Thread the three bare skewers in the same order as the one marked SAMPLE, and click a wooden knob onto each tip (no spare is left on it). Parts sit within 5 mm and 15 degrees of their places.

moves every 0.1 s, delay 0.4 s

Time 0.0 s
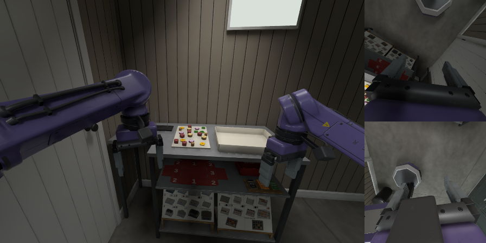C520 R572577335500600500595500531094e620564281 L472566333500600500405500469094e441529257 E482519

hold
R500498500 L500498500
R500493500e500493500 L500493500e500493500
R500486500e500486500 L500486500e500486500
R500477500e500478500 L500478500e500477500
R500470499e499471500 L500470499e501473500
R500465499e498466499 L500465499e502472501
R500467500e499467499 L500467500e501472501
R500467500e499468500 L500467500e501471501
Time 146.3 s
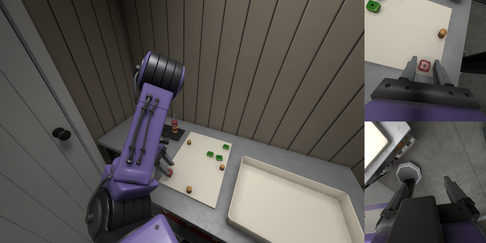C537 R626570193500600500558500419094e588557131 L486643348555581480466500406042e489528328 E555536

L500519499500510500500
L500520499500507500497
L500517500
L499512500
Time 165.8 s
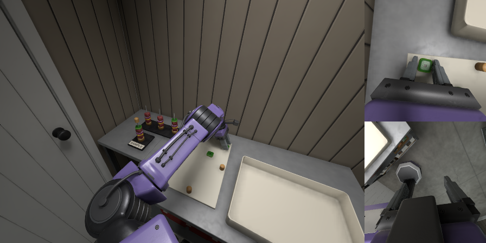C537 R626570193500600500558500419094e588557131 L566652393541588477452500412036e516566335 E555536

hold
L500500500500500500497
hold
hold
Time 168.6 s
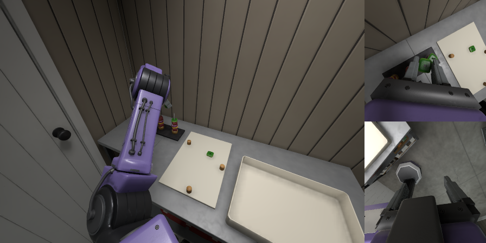C537 R626570193500600500558500419094e589557131 L473605434541588522550499413034e475542343 E555536

hold
hold
L500500500
hold
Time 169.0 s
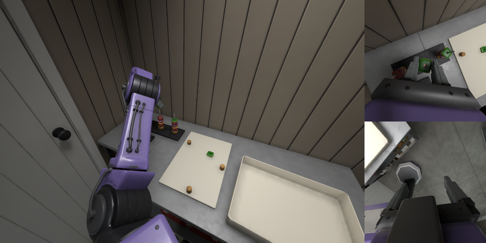C537 R626570193500600500558500419094e588557131 L465609437540588525553500415034e471546345 E555536

hold
L501502500
L502505500
L502510500
L501516500
L500529500
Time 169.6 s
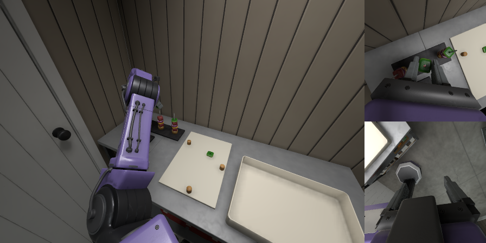C537 R626570193500600500558500419094e588557131 L465609437540588525553500415034e471546345 E555536

L500540500e504516508
L500542500
L500536501
L500523500
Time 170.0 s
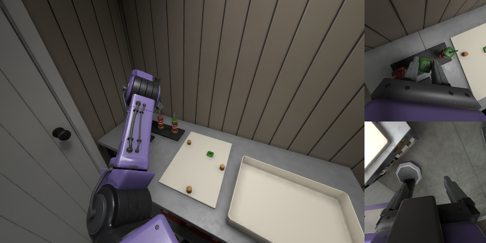C537 R626570193500600500558500419094e588557131 L466612437539588525553500415034e471547346 E555536

L499511500500500500511
hold
hold
L500500500
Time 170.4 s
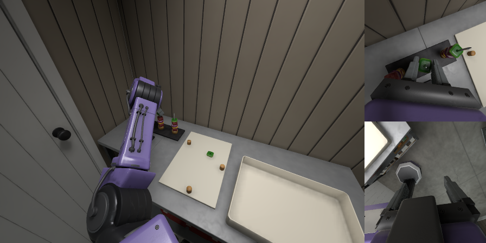C537 R626570193500600500558500419094e588557131 L466624437540588525553500415034e472552348 E555536

hold
hold
L497489498
L492478494
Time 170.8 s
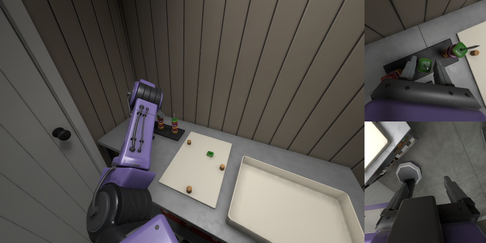C537 R626570193500600500558500419094e588557131 L466626438540588525553500415045e472553349 E555536

L479467485
L471464474500501500500e494469484
L480471465500505499500e501466481
L499482459500509499500e510467480
L529496457501516498500e521471480
L554508456501521497500e528476480
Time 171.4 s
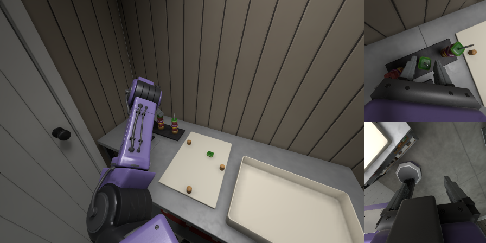C537 R626570193500600500558500419094e588557131 L463620435540588525553500415045e471547346 E555536

L571515456501525497500e531481481
L578519455500527497500e532486483
L580520454500529496500e531489485
L580521453500530496500e529493487
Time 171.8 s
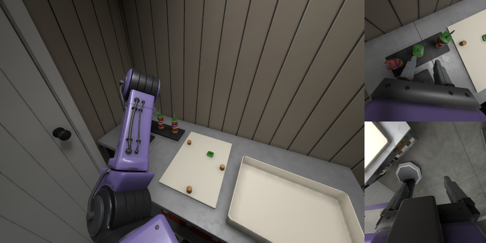C537 R626570193500600500558500419094e589557131 L463614424543588522545500411045e475538340 E555536

L581521453500531496500e528496488
L581522453500531496500e528500489
L581521453499530496500e528503491
L580521453499529496500e529506492
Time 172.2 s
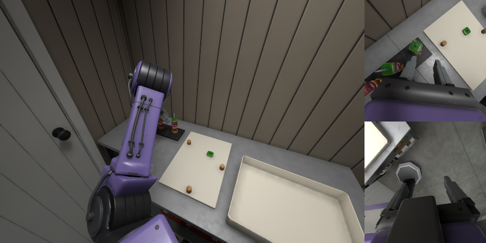C537 R626570193500600500558500419094e588557131 L485619411550586510519500402045e485533335 E555536

L580521453498528496500e529508493
L578520455498526496500e530510493
L569519460498521497500e527511494
L557518467499515497500e524510494
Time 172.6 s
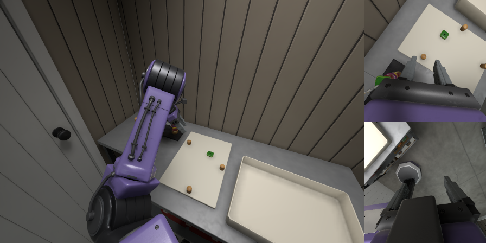C537 R626570193500600500558500419094e588557131 L510626397554584493487500401045e493533332 E555536

L541520476499509498500
L527523484
L515526491
L507526496
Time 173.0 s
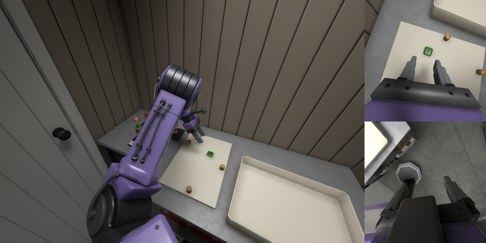C537 R626570193500600500558500419094e588557131 L532632384553582478462500407045e502536329 E555536

L502520498
hold
hold
L500501500
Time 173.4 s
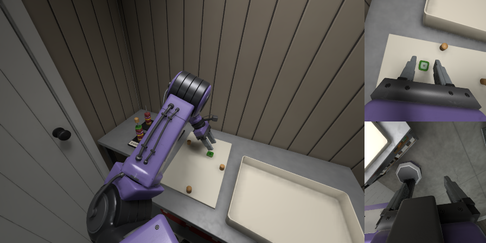C537 R626570193500600500558500419094e588557131 L542640379553581474457499410045e505540330 E555536

L500500500
hold
L500501500
L498507500501502500500
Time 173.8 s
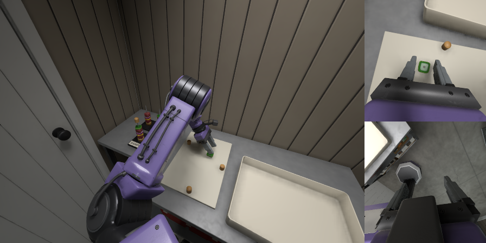C537 R626570193500600500558500419094e588557131 L542643379553581474457500410045e506542331 E555536

L497514499501503500500
L497521499
L498523500500502500497e505516507
L499519500
L499514500500501500497
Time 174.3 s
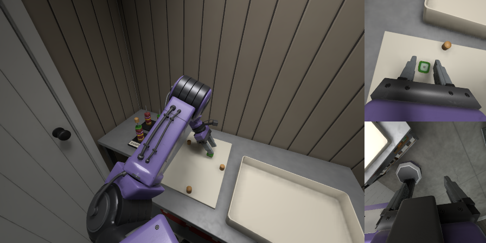C537 R626570193500600500558500419094e588557131 L541643379553581474456500410045e506543332 E555536

hold
L500503500500500500497
L500501500
L500500500500500500497
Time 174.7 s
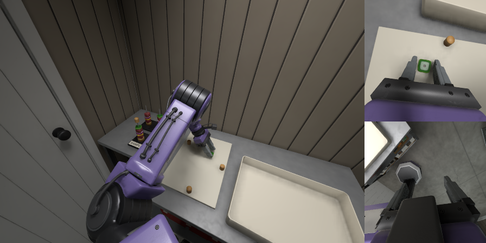C537 R626570193500600500558500419094e588557131 L541650379552581473454500411039e507547334 E555536

hold
L500500500500500500497
hold
L500500500500500500497
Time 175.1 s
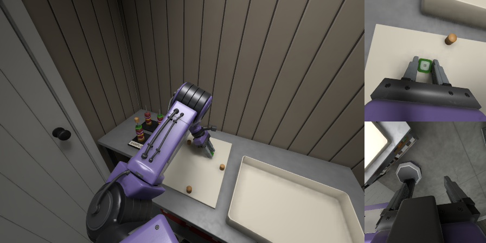C537 R626570193500600500558500419094e588557131 L541651379552581473454500411035e507547334 E555536

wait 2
L500488500
L498474501500499500497
L489457508500495500500
L476447516500489500500e483467487
L460444529500481500500e476467489
L446447539500474500500e471470492
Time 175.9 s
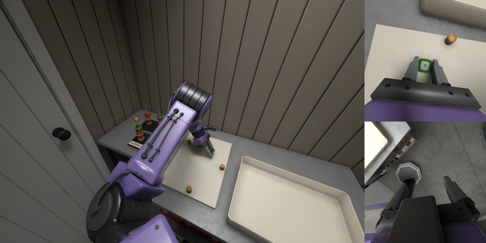C537 R626570193500600500558500419094e588557131 L541649379552581473454500411034e506546333 E555536

L437451546500469500500e468474495
L433454549500466500500e468478497
L432455549500465500500e471481497
L433456549500464500500e474485497
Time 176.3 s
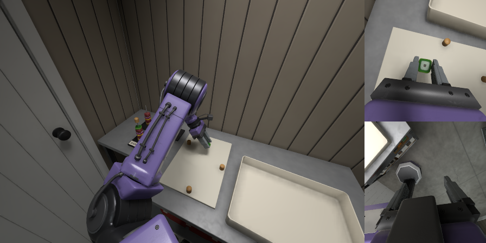C537 R626570193500600500558500419094e588557131 L532633386556581482468501405034e500536330 E555536

L433458549500464500500e477489498
L433461549500464500500e479493500
L431466550500463500500e481497504
L429471551500463500500e482502508
